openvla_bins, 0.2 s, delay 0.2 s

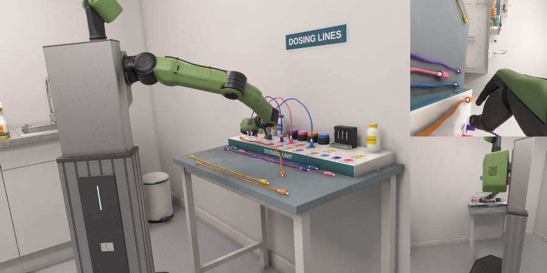R 220 -15 1697, 19 35 92, -96 -13 25, 11, tips 15 28 124, 15 66 126, 7 43 74, -10 40 66. Base. Camera 1220, -9 -98 -19

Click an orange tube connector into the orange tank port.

126 127 125 128 123 129 29 128 128 128 128 128 128 128 128 128 128 128 128 128 128 128
